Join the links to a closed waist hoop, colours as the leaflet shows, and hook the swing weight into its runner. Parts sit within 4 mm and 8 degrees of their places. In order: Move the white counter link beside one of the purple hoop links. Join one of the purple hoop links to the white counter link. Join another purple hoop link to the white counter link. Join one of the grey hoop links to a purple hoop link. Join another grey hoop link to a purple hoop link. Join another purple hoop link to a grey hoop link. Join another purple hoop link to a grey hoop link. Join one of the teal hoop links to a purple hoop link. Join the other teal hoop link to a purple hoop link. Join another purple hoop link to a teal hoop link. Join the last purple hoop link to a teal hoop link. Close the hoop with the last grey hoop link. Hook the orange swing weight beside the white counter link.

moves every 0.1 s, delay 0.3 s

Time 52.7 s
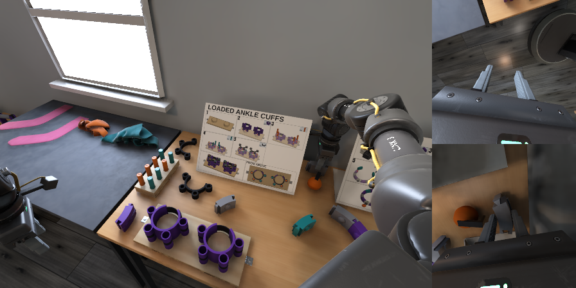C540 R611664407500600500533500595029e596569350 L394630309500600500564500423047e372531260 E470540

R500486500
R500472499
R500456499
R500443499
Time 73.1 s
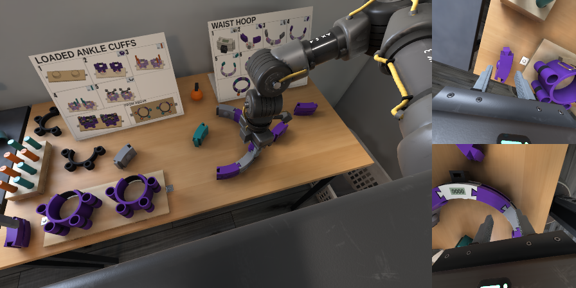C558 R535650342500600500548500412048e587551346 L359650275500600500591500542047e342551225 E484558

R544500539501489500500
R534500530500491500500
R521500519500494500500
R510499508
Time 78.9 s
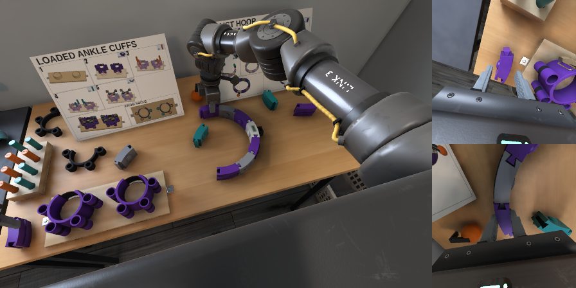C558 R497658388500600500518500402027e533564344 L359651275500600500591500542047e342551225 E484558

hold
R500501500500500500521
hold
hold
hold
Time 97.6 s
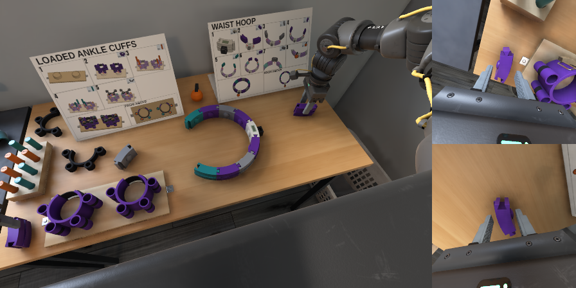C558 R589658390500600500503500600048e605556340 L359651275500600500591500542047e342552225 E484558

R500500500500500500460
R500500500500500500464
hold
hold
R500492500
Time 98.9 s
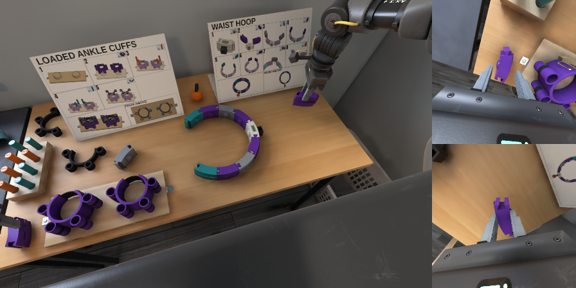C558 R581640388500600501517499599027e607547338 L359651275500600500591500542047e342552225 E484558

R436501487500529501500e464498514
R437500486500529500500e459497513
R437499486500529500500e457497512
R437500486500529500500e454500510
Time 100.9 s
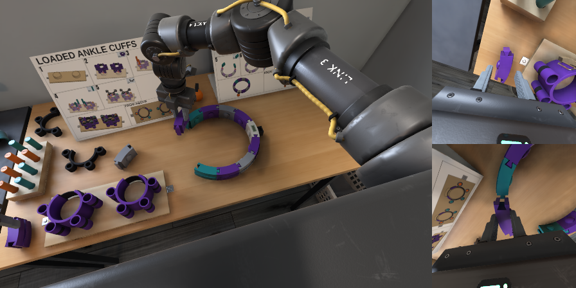C558 R471644366500600500594500467027e522553341 L359651275500600500591500542047e342552225 E484558

hold
R501501499
R501503499
R501507499
R501510500
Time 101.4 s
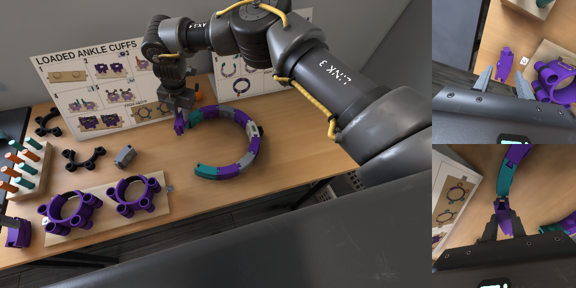C558 R471645366500600500594500467027e522553341 L359651275500600500591500542047e342552225 E484558

R501515500
R500518501
R500521500
R500521500
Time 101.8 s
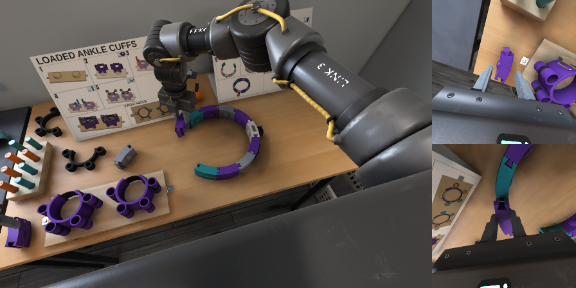C558 R471649366500600500594500467027e522556341 L359651275500600500591500542047e342552225 E484558

R501516500
R500510500
R500504500
hold
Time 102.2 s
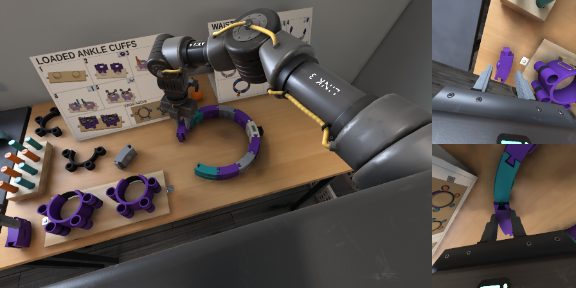C558 R471657366500600500594500467027e520561339 L359651275500600500591500542047e342552225 E484558

hold
hold
R500501500500500500521
hold
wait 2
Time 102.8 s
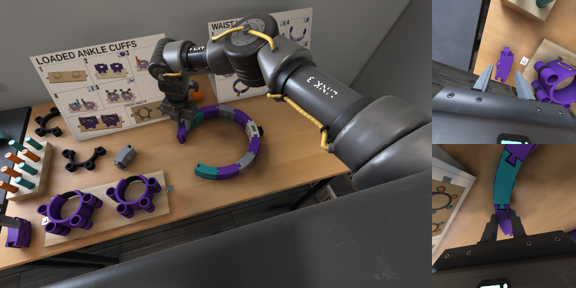C558 R471658366500600500594500467027e520563339 L359651275500600500591500542047e342552225 E484558

hold
hold
R501498500
R504489501
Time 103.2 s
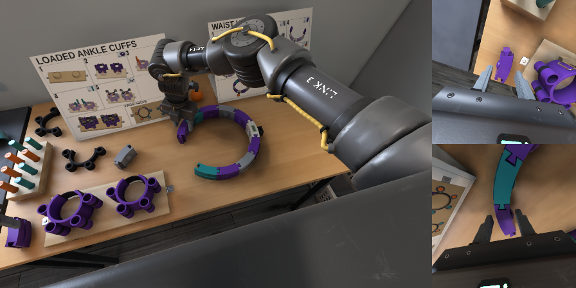C558 R471659366500600500594500467048e520563339 L359651275500600500591500542047e342552225 E484558

R510480502
R525476506500499500500
R540478509
R551482511500498500500
R555486512
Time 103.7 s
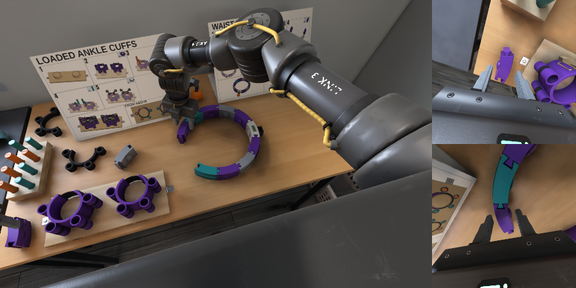C558 R474653366500600500595501467048e526558342 L359651275500600500591500542047e342552225 E484558

R556488512500498500500e553483511
R555489512499498500500
R555489511499497499500
R555489512
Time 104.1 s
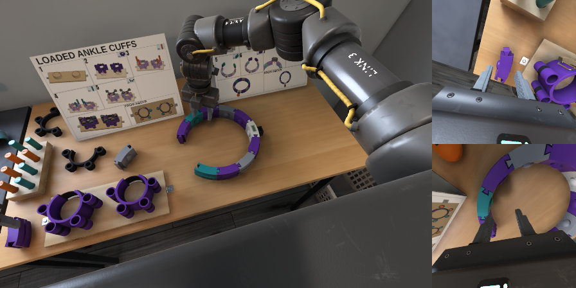C558 R494646371500600501595501469048e548551349 L359651275500600500591500542047e342551225 E484558

R553489512500498500500
R552490511500498500500
R541492509
R529494506
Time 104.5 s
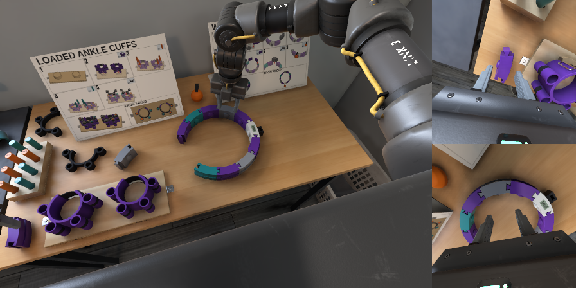C558 R514642375500600500596500473048e563547350 L359651275500600500591500542047e342552225 E484558

R514496503500499500500
R505499501
hold
R500500500
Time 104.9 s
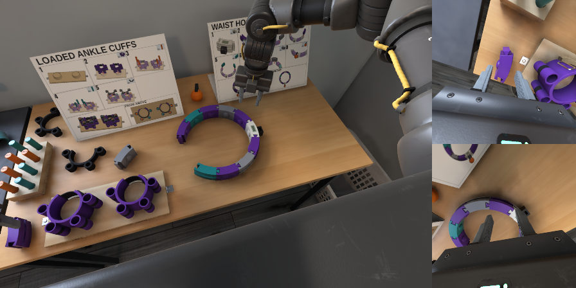C558 R531639379500600500597500474048e578544348 L359651275500600500591500542047e342552225 E484558

hold
L501504500
L501511500
L501516500
L500517500e501510504
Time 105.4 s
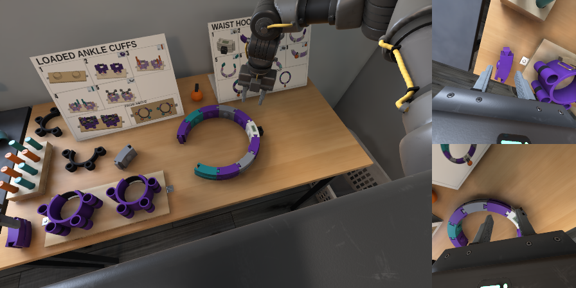C558 R533639379500600500597500475048e579544348 L359651275500600500591500542047e342552225 E484558

L500513500
R500500500
L501501500
hold
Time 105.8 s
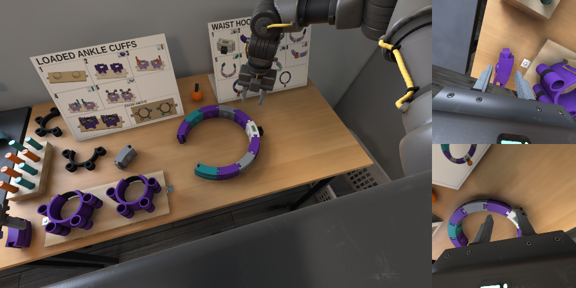C558 R533639379500600500597500475048e579544348 L360658275500600500591500542047e342555227 E484558

hold
L500500500500499500460
L500500500500499500460
L500500500500500500460
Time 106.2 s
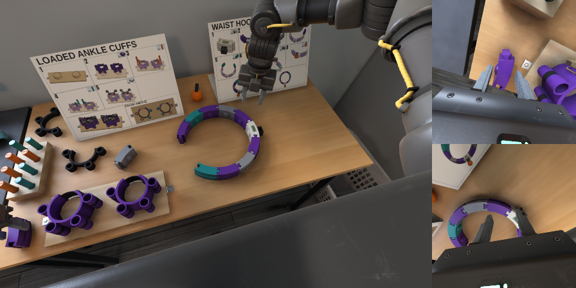C558 R533639379500600500597500475048e579544348 L360659275500600500591500542047e342555227 E484558

L500500500500500500460
L500500500500500500469
hold
L500498500
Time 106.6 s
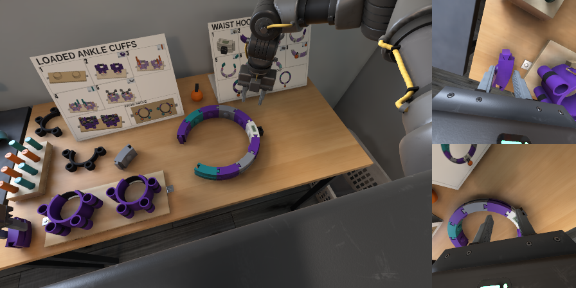C558 R533639379500600500597500475048e579544348 L360659275500600500591500542031e342555227 E484558

L500486500
L500471500
L500455499
L503445500500502500500
L517448507500511500500
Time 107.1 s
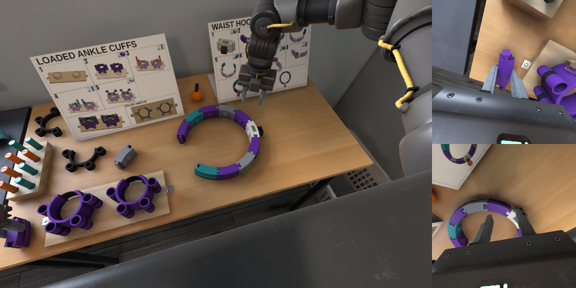C558 R533639379500600500597500475048e579544348 L360657275500600500591500542028e342554226 E484558

L534461516499522500500e502479526
L548478523499532500500e505477546
L555491527499538500500e510480559
L560499528500540500500
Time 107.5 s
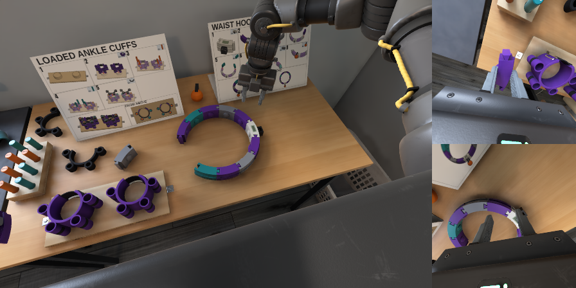C558 R533638380500600500597500475048e579544348 L364635277500600501594499533028e342547226 E484558

L560500527500540500500
L560500527500540499500
L560500527500540499500e533493567
L560500528500540499500e539493565
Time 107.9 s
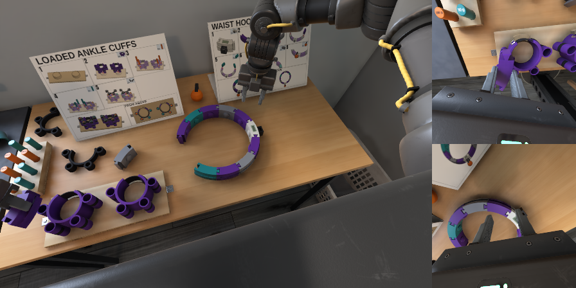C558 R533638379500600500597500475048e579544348 L384631286499600500599501487028e346541244 E484558

L559499527500539500500
L560499527500540500500
L560499527500540500500
L559500527500539499500
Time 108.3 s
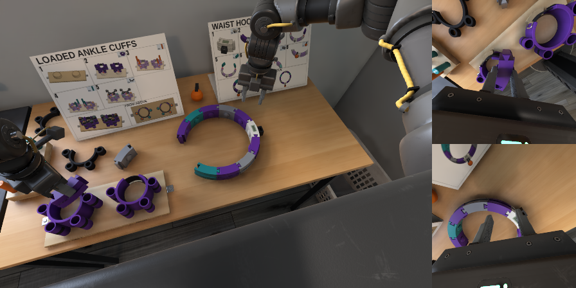C558 R533638379500600500597500475048e579544348 L408631297500600500576500436028e359538272 E484558

L559500527500539499500e554497540
L559499527501539499500e557497535
L559499528501540500500e559497531
L558500527500540500500e557497525
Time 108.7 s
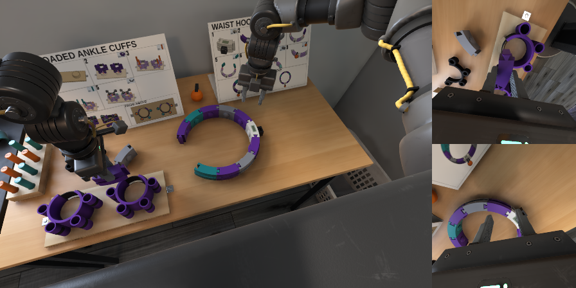C558 R533639379500600500597500475048e579544348 L433631308499600499529500404028e380538294 E484558

L558501527500540500500
L556505526501538499500
L552512524501535499500
L533523515501523500500
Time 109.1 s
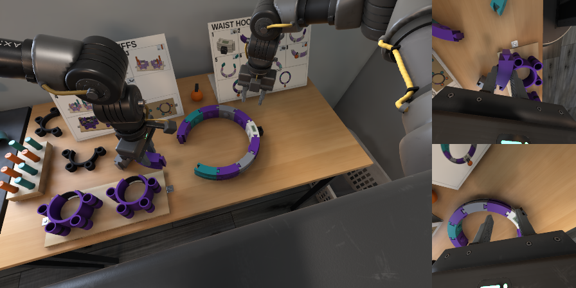C558 R533638379500600500597500475048e579544348 L457631320499600499472499404028e404536308 E484558

L514529507501510500500
L501525501
L498517500
L499510499
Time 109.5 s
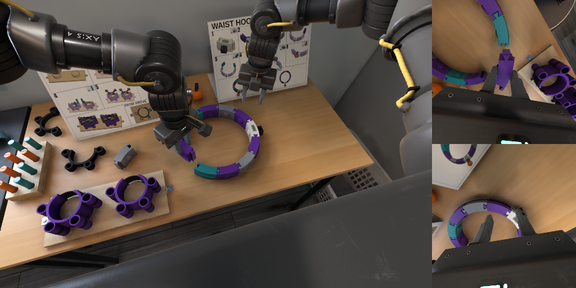C558 R533638379500600500597500475048e579544348 L478635329500600500432500427028e425539313 E484558

L500505499
hold
hold
hold
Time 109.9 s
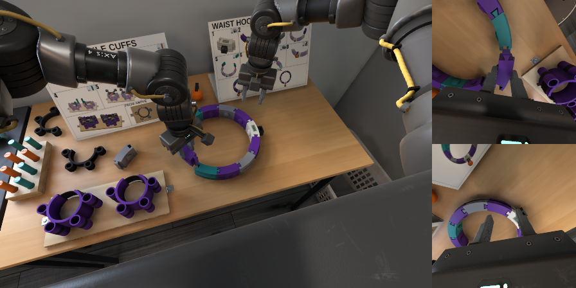C558 R533638379500600500597500475048e579544348 L478644329500600500431500428028e427545314 E484558

hold
L500500500
L501501500
L501503500500499500500
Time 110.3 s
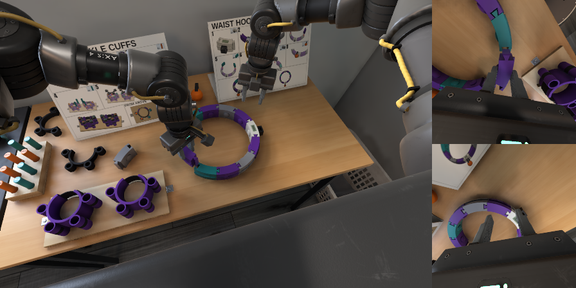C558 R533638379500600500597500475048e579544348 L478644329500600501431500428028e427545314 E484558

L501505500
L501508500500499500500
L501512500500500500500
L501516500500501500500
